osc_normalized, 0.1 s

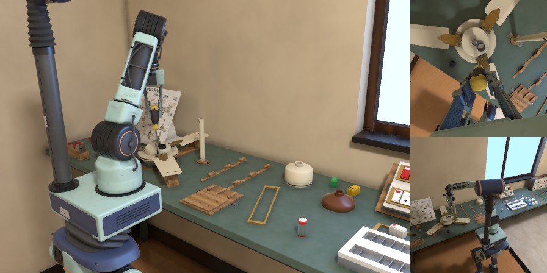R 445 316 258, 1 1 -100, 79 -62 0, 31. Base. Camera -609 -947 689, 70 65 -31, 67 -74 -3

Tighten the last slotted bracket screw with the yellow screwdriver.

[0.001, 0.000, -0.003, 0.000, 0.000, 0.000, 0.69, 0.000, 0.000, 0.000]
